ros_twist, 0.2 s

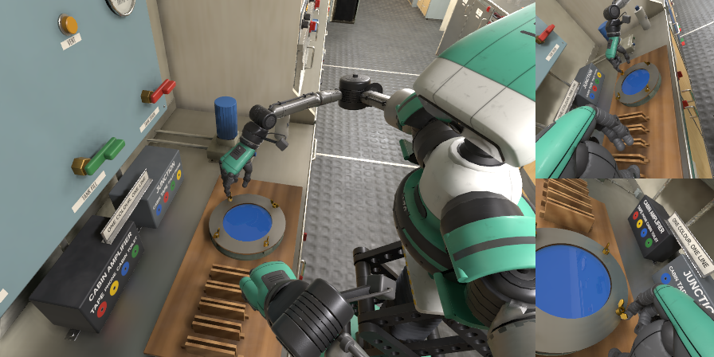R 522 -164 64, 0 0 -100, 65 76 0, 25, tips 15 21 124, 13 80 126, 6 43 74, -10 40 66, -21 39 59. L 365 254 220, 0 0 -100, -46 89 0, 25, tips 15 -27 124, 23 -67 126, 6 -68 125, -10 -40 66, -22 -39 59. Base. Camera 366 493 722, 8 -73 -68, -99 -14 4

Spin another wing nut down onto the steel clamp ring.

right_twist: {linear: {x: -0.044, y: 0.039, z: 0.001}, angular: {x: 0.00, y: 0.00, z: 0.00}}
right_gripper: {position: 0.020}
right_thumb: {thumb_x: 0.000, thumb_y: 0.000, thumb_z: 0.000}
right_index: {index_x: 0.001, index_y: -0.014, index_z: -0.001}
right_middle: {middle_x: 0.000, middle_y: 0.000, middle_z: 0.000}
right_ring: {ring_x: 0.000, ring_y: 0.000, ring_z: 0.000}
right_little: {little_x: 0.000, little_y: 0.000, little_z: 0.000}
left_twist: {linear: {x: 0.000, y: 0.000, z: 0.000}, angular: {x: 0.00, y: 0.00, z: 0.00}}
left_gripper: {position: 0.025}
left_thumb: {thumb_x: 0.000, thumb_y: 0.000, thumb_z: 0.000}
left_index: {index_x: 0.000, index_y: 0.000, index_z: 0.000}
left_middle: {middle_x: 0.000, middle_y: 0.000, middle_z: 0.000}
left_ring: {ring_x: 0.000, ring_y: 0.000, ring_z: 0.000}
left_little: {little_x: 0.000, little_y: 0.000, little_z: 0.000}
cmd_vel: {linear: {x: 0.000, y: 0.000}, angular: {z: 0.00}}
